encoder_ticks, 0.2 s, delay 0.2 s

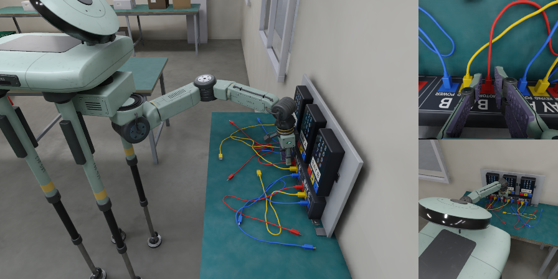R joints -52 97 89 86 -89 -83 -44, 840 101 60, 20 4 -98, -18 98 0, 21. Torso joints 619. Base. Camera 673 -767 777, -15 79 -59, 99 17 -2
1451,3157,3058,3025,1034,1099,1542,21,619,0,0,2048

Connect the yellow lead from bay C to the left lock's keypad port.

1456,3214,3060,3101,1014,1031,1093,26,619,0,0,2048
